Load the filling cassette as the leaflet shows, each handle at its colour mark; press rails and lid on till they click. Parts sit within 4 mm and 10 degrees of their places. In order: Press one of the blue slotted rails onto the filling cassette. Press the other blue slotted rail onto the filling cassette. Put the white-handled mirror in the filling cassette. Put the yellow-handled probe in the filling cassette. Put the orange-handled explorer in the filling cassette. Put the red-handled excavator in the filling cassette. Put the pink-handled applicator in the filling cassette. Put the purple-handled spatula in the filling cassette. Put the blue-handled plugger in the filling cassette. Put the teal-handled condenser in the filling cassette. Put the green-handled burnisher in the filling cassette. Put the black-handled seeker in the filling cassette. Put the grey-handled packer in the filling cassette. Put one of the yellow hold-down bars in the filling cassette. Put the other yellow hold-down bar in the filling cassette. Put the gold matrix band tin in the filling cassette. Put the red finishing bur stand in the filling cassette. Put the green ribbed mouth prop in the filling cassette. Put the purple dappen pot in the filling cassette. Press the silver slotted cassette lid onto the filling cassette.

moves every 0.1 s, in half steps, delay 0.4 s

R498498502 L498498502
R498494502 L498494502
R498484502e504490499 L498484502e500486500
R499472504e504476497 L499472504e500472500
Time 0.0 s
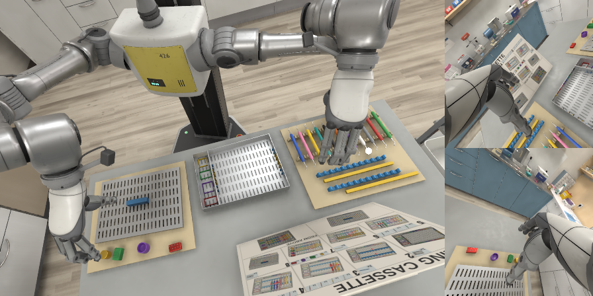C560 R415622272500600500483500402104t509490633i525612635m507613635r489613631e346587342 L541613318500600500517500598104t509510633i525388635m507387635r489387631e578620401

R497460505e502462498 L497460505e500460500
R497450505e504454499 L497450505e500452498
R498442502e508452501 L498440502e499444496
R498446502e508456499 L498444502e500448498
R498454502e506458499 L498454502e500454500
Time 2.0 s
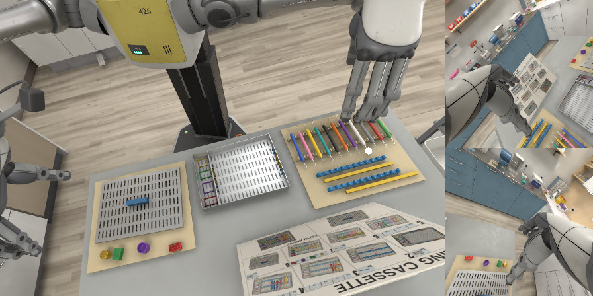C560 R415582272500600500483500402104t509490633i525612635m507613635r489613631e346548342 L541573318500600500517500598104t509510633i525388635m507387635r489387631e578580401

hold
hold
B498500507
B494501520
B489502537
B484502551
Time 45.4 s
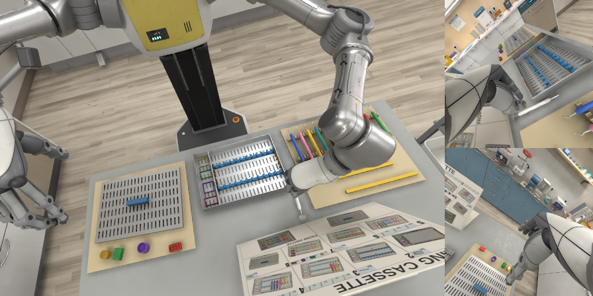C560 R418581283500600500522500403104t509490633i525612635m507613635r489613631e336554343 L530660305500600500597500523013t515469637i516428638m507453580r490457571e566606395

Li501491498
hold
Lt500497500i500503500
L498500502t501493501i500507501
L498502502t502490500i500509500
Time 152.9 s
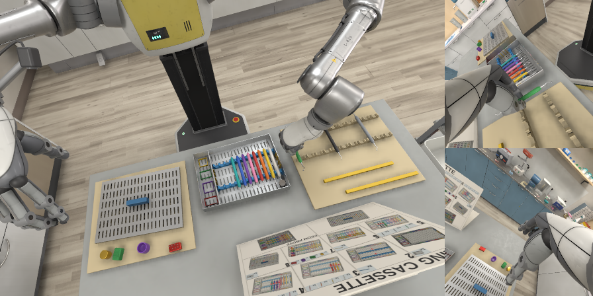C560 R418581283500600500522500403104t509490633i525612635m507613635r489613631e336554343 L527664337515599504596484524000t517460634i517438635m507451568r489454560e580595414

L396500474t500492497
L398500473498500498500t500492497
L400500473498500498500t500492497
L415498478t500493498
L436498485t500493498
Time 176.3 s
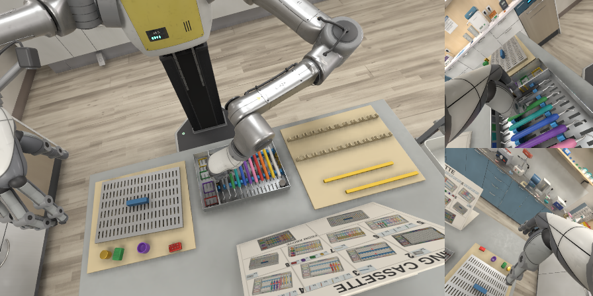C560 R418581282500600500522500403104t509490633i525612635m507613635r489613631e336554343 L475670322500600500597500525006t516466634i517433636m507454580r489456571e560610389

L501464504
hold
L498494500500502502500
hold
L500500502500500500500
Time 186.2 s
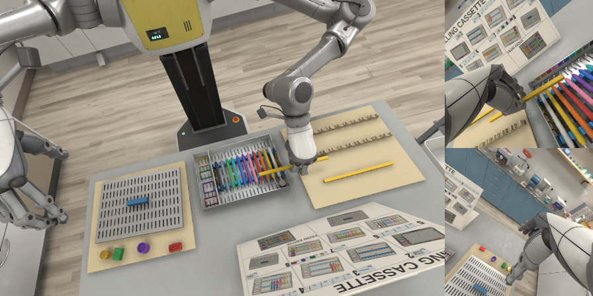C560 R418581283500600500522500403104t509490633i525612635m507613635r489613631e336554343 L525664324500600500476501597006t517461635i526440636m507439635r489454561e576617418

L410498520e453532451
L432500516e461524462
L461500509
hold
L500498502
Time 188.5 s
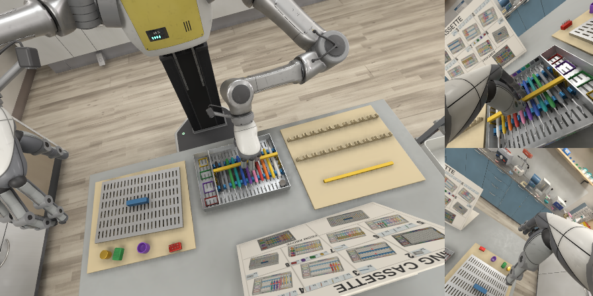C560 R418581282500600500522500403104t509490633i525612635m507613635r489613631e336554343 L493669330500600499475501597007t517462635i526439636m507439635r489454561e561631405

Li500499500m500499500
Lt500503500i500497500m500497500
L500498502t499503500i500496500m500497500
Lt500502500i500496500r500501503
Lm500499500r500501506
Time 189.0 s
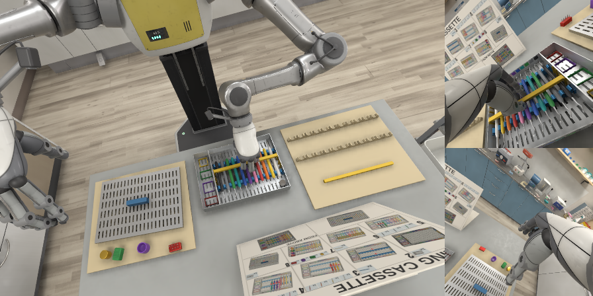C560 R418581282500600500522500403104t509490633i525612635m507613635r489613631e336554343 L493670330500600499474501597010t516464635i526438636m507437636r489454561e561631404

L500490502r500501506
L500472502t500499500r500501506
L510464500i499501500r500501504
L534476498t500499499i499501499r500501503
L562492495e540470530
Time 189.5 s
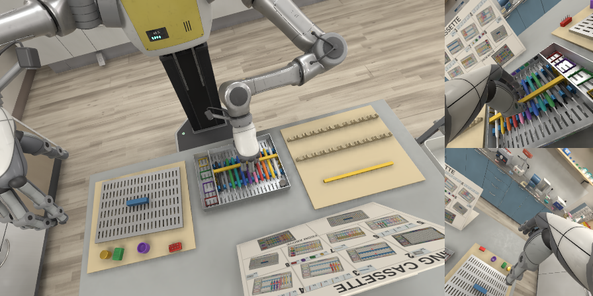C560 R418581282500600500522500403104t509490633i525612635m507613635r489613631e336554343 L493669330500600499474501597016t516466635i526433636m507434635r489456567e561631404

L586498493r500500501e548464544
L598500491500502500500e550460552
L602500490e546462555
L602498490e541462550
L602498490e537462546
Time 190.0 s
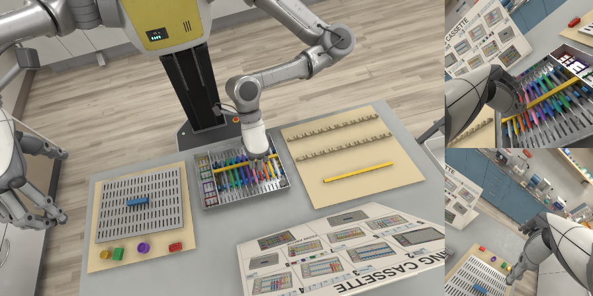C560 R418581282500600500522500403104t509490633i525612635m507613635r489613631e336554343 L505665329500600499475501597015t516465634i525435635m507434635r489457571e568625409

L602498488500500500500
L602498488
L602500490
L602498490
L600498491500500500500
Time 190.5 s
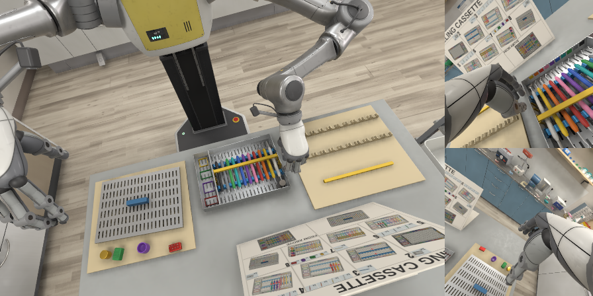C560 R418581282500600500522500403104t509490633i525612635m507613635r489613631e336554343 L531665325500600500476500597015t516465634i525434635m507434635r489457571e579614423

L600498489
L600498489e510470512
L598498489
L594496492
L576496493
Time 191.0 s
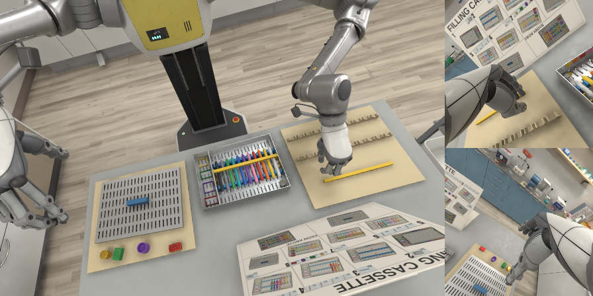C560 R418581283500600500522500403104t509490633i525612635m507613635r489613631e336554343 L558665322499600501476499597015t516465634i525434635m507434635r489457571e584606431

L552496495
L524498498
L504498501500502500500
hold
hold
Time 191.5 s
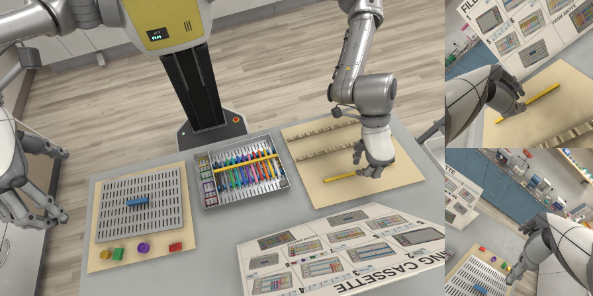C560 R418581283500600500522500403104t509490633i525612635m507613635r489613631e336554343 L579665320499600500476499597015t516465634i525434635m507434635r489457571e585601432

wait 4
L496498501
hold
L496496503
hold
L498498502
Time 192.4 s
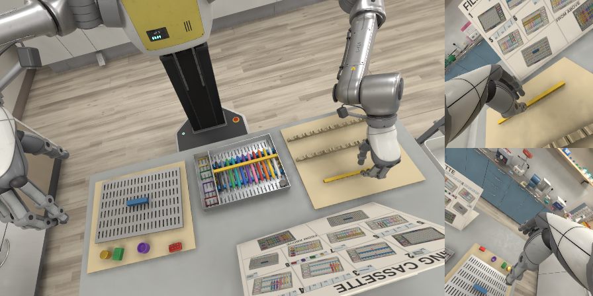C560 R418581283500600500522500403104t509490633i525612635m507613635r489613631e336554343 L580666320499600501477499597015t516465634i525434635m507434635r489457571e585601432

L498514502
L496534503498498498500
L496536503
L498526502
L498516502
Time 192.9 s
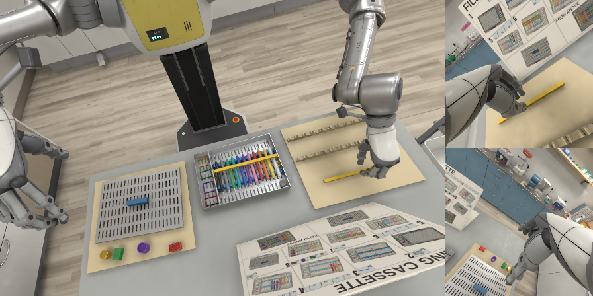C560 R418581283500600500522500403104t509490633i525612635m507613635r489613631e336554343 L580666320499600500477499597015t516465634i525434635m507434635r489457571e585601432

L498508502m500501500
L498504500t501496500i500503500m500505500
L498506500i500504500
Li500504500m500506499
Lt501496500i500504500m500506499
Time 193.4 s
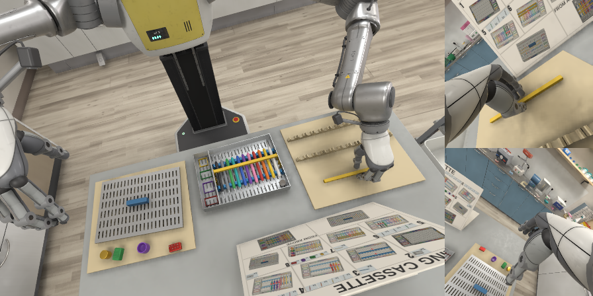C560 R418581283500600500522500403104t509490633i525612635m507613635r489613631e336554343 L580673320500600500476500597015t516465634i525434635m507434635r489457571e584606432

Lt500501500i500504500m500501500
Lt500499500i500501500m500501500
Lt500495498i500501499m500503498r500500499
Lt501491498i499502499m500504498r500500497
Lt501491498
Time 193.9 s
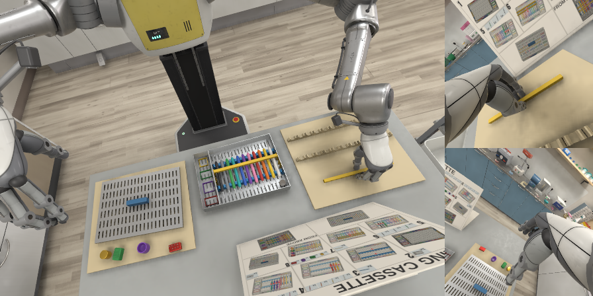C560 R418581283500600500522500403104t509490633i525612635m507613635r489613631e336554343 L580674320500600499476500597007t516463635i526439635m507439636r489457571e584606432

L498498502t501492498r500500497
L498492502t501492498i500503499m499505498r500500497
L498478502
L498464502t501492498r500500497
L488452502
L474448503t501492498m500504498r500499497
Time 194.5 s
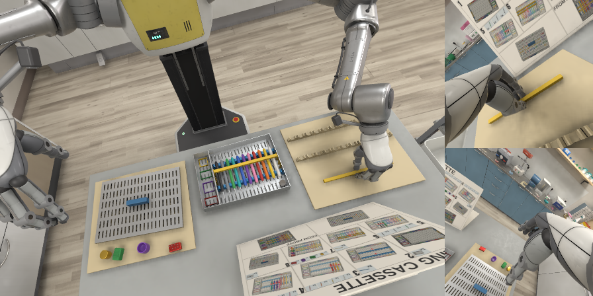C560 R418581283500600500522500403104t509490633i525612635m507613635r489613631e336554343 L580674320500600500476500597007t516462634i525439635m507439636r489457568e584606432

L446462503
L416482505e495506483
L395496506t501492498r500499498
L393500505
L394502506
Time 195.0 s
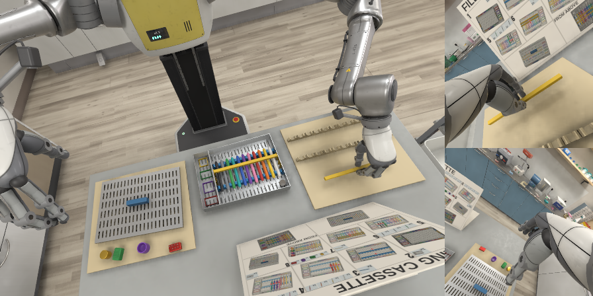C560 R418581283500600500522500403104t509490633i525612635m507613635r489613631e336554343 L577664320500600499476501597006t516462634i526439635m507440636r489456563e585602433

L394500506
L394500506502502500500
L393502505e473532452
L393502505e471532450
L393500505e466534447
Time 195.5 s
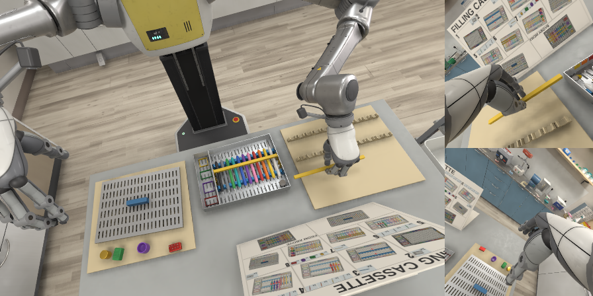C560 R418581282500600500522500403104t509490633i525612635m507613635r489613631e336554343 L551664321500600499476501597006t517462635i526439635m507440636r489455561e582609427

L394502506
L395500506
L395502506
L395500506
L412500505e452526447
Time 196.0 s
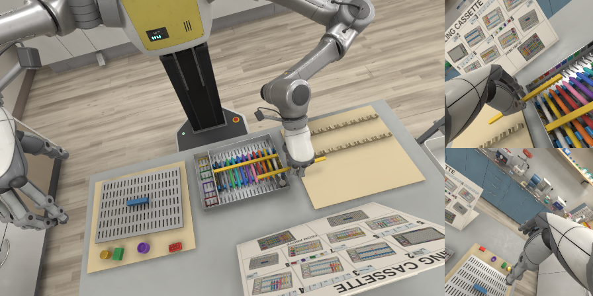C560 R418581282500600500522500403104t509490633i525612635m507613635r489613631e336554343 L523664322500600500476500597006t517462635i526439635m507440636r489455561e574618414

L430500504e460516458
L458500503
hold
hold
hold
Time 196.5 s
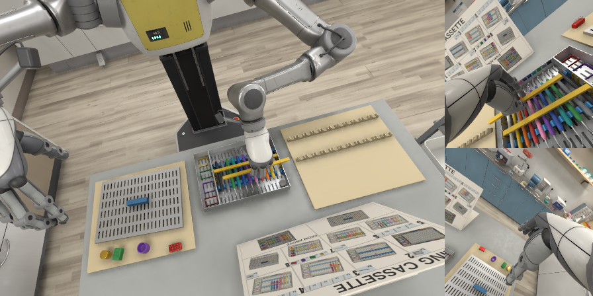C560 R418581282500600500522500403104t509490633i525612635m507613635r489613631e336554343 L496665323501600500476500597006t517462635i526439635m507440636r489455561e562626401

hold
hold
hold
L502500502
hold
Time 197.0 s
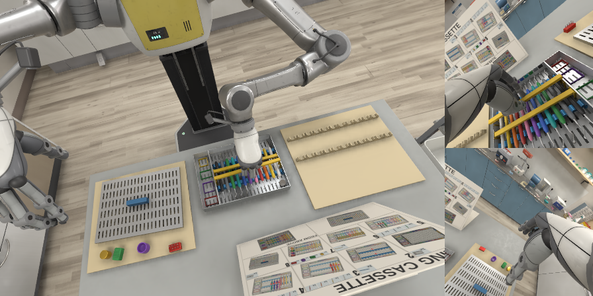C560 R418581282500600500522500403104t509490633i525612635m507613635r489613631e336554343 L494665323500600500477500597006t517462635i526439635m507440636r489455561e560626400

hold
hold
L501498504497502505500
L501502504495504509500
L503508504
L505514503
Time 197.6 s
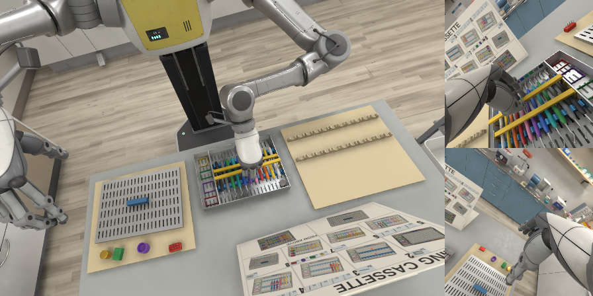C560 R418581282500600500522500403104t509490633i525612635m507613635r489613631e336554343 L495665323500600500477500597006t517462635i526439635m507440636r489455561e561626400

L502516502500500498500
L498514500501500494500t501494498i499503499m500503499r500499500
L498510500501500494500t500498500i500501500m500501500
L498506502t500501500i500499500m500499500r500501500
Lr500501500
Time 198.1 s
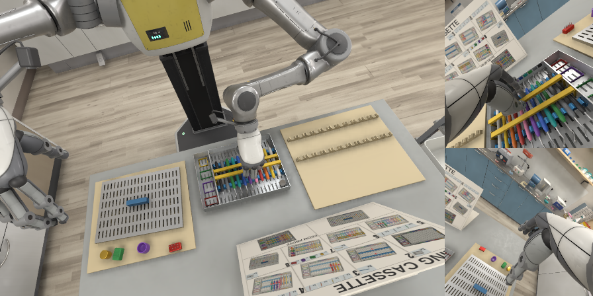C560 R418581283500600500522500403104t509490633i525612635m507613635r489613631e336554343 L495668323497600498478501598006t517462635i526439635m507440636r489455561e562628403

Lt500501500i500499500m500499500
Li500499500m500499500
Lt500503500i500497500m500497500
Li500496500m500497500
Lm500496500r500501504
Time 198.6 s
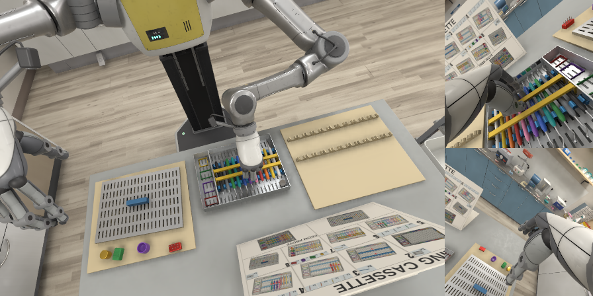C560 R418581282500600500522500403104t509490633i525612635m507613635r489613631e336554343 L495670323500600499478501598009t516463635i526438636m507438636r489455561e561629402

Lt500500499r500501506
Ri499500500m500493500r500498500 Lr500501506
Ri496500500m499472494r499479500 Lt500499500r500500505
Ri493500500m499446474r499445485 Lr500500504
Ri493500499m500446451r500438458 Lr500500503
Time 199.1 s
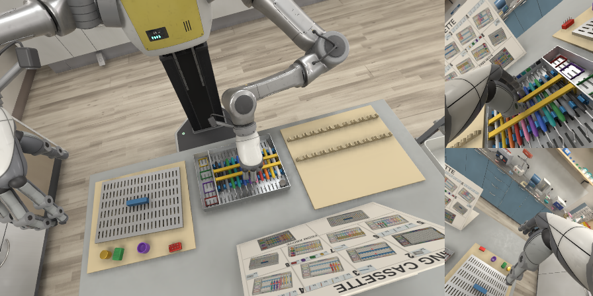C560 R418581282500600500522500403104t509490633i525612635m507612635r489613631e336554343 L495670323499600499478501598016t516466634i526434636m507433636r489456566e561629402

Rr501457444
Ri498502499m501490474r502485458
hold
Rm500499495r501501494
Rt501504501i499500500 L500494502
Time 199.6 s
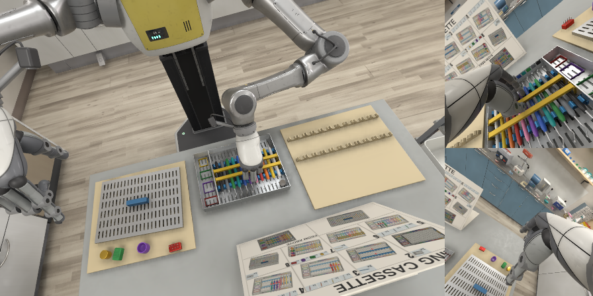C560 R418581282500600500522500403073t509490633i517609635m506549591r488545591e336554343 L495670323499600499478501598016t516465635i526434636m507433636r489456571e561629402

Rt501507501i500496500 L502472502
Rt502509500i500493500 L511448504
Rt501510500i500491500 L534436510
Rt502510500i500491500 L562438516e547448524
Rt502510500i500490500 L579448521e556446543
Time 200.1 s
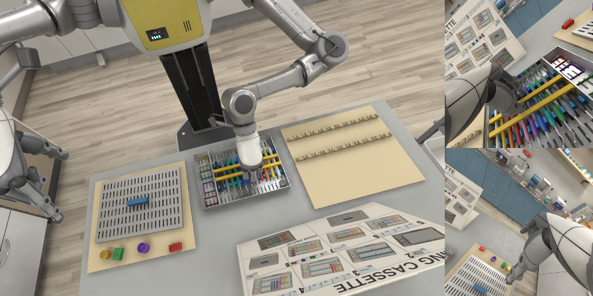C560 R418581282500600500522500403067t509494634i516608636m506547581r490544571e336554343 L495668323499600499478501598016t516465635i526434636m507433636r489456571e561628402

Rt502511500i500489500 L589458523e556448555
Rt502511500i500489500 L591466523e551450562
Rt502510500i500489500 L593468522
Rt501509500i500490500 L591468523
Rt501508500i500495500 L591468523
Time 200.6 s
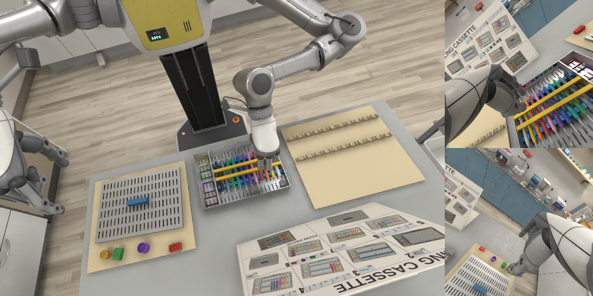C560 R418581282500600500522500403043t512510634i516591636m506547581r490544571e336554343 L510654326499600499478501598016t516465635i526434636m507433636r489456571e573616410

Rt501506500i500495500 L591466523
Rt500507499i501487498m500500499r500500499 L589468521
Rt500498500i500498500m500501500r500499500 L572472518
Rt500499500i500501500 L553480515
Rt500499501 L528488509
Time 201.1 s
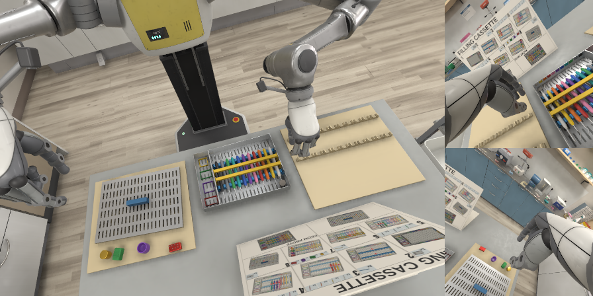C560 R418581283500600500522500403023t514524634i516579636m506547580r490544571e336554343 L535646332499600499479501598016t516465635i526434636m507433636r489456571e584602429

Ri499501500
Rt500501500
L498498500
hold
R501498504500500498500
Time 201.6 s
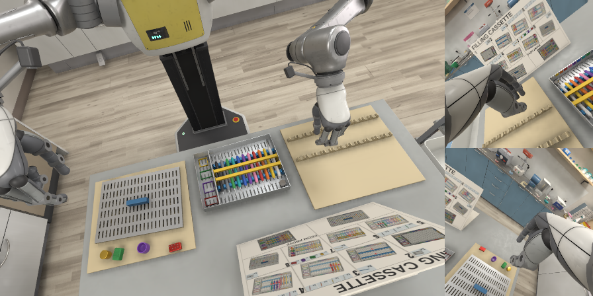C560 R418581283500600500522500403021t514525634i517576635m506547580r490543571e336554343 L547642335499600499479501598016t516465635i526434636m507433636r489456571e587594438

R508500509503502491500
R519502513505504483500e500508498
R530504519509506472500e494508501 L498498502
R539500526512508463500e490512502
R547496534518510454500e488516502
R554492541525514445500e483518505
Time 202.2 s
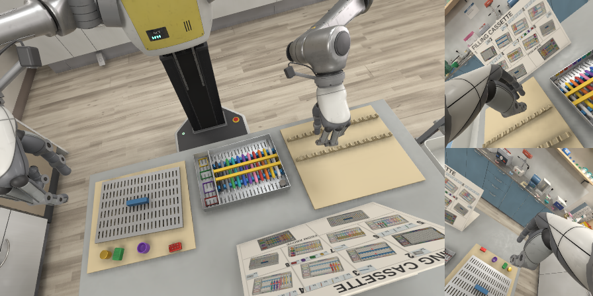C560 R421582284506600502521501402021t514525634i516576635m506547580r490543571e335555343 L547642335499600499478501598016t516465635i526434636m507433636r489456571e587594438

R559484547533518435500e481522505
R560470550542524428500e475524508
R558458551551528422500e475526508
R551442550563532418500e473526511
R540430542574534414500e470528513
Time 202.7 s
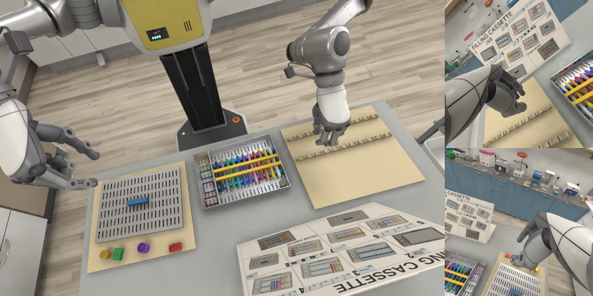C560 R434581292541590515514510401021t514525634i516576635m506547580r490543571e331558344 L547642335499600499478501598016t516465635i526434636m507433636r489456571e587594438

R526418530588538409500e466532516
R506412511598540408500e468534516
R484414493607540406500e469534518
R464422470618542406500e465534520
R442440449626542407500e467532522
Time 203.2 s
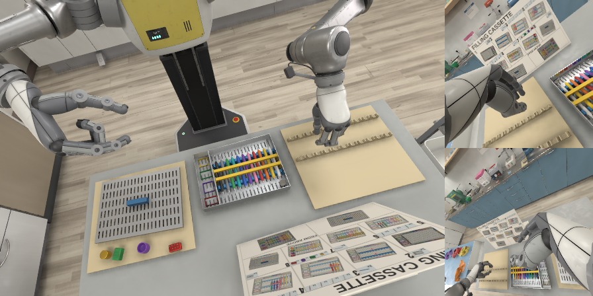C560 R449565304592527527509554416021t514525634i516576635m506547580r490543571e324563348 L547642335499600499478501598016t516465635i526434636m507433636r489456571e587595438

R425462432631542404500e469534522
R411492420633542404500e470530524
R400526416631542404500e468528526
R390560418631546404500e472528525
R388588428627550405500e474524525
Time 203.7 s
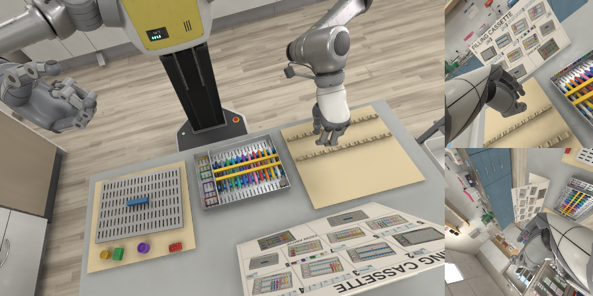C560 R441542295579447470552585487021t514525634i516576635m506547580r490543571e314568354 L547642335499600499478501598016t516465635i526434636m507433636r489456571e587595438

R387614445622554408500e472520527
R388630465614558411500e476516527
R394642484607564416500e478514524
R401646505598568424500e481510522
R418640516588564436500e488510514
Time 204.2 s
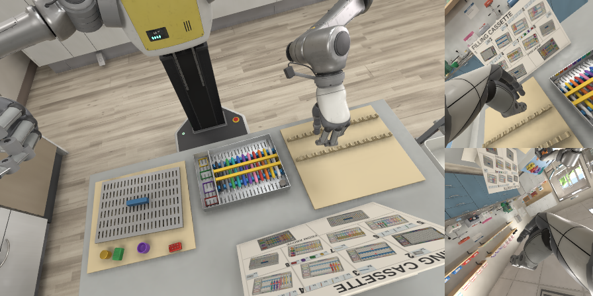C560 R413557271515490402599505515021t514525634i516576635m506547580r490543571e306573362 L547642335499600499478501598016t516465635i526434636m507433636r489456571e587594438

R441624523576554448500
R458612528570548459500
R470600536563544467500
R477588541556540474500
R481576544549534479500
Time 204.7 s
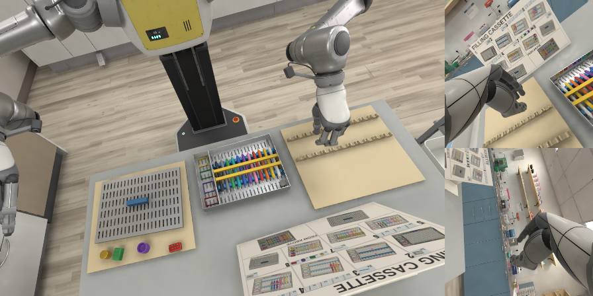C560 R387596270488572432571459443021t514525634i516576635m506547580r490543571e301576368 L547642335499600499478501598016t516465635i526434636m507433636r489456571e587595438

R485562543544528484500e505516493
R489550541537524489500
R493538532527518493500
R496524523519512495500
R497514517511508496500
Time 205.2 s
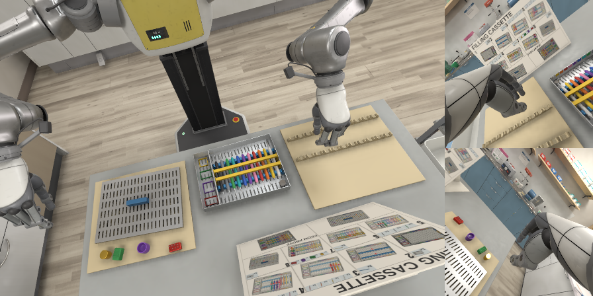C560 R380621281496598480536483408021t514525634i516576635m506547580r490543571e301578368 L547642335499600499478501598016t516465635i526434636m507433636r489456571e587595438

hold
hold
hold
R505514481
R511532457
